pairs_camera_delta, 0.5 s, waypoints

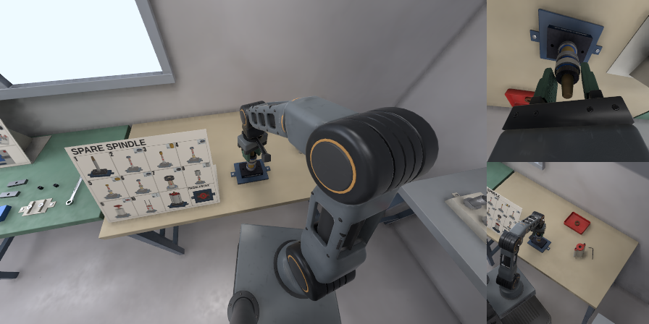R 33 -33 640, 0 58 81, -83 45 -32, 42. Base. Head 5 54. Camera 633, 0 -58 -81

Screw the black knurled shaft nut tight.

position x=+0 y=+0 z=+0 rotation rx=-0.2 ry=-37.0 rz=-52.1 | base forward=+0 left=+0 turn_left=+0.0
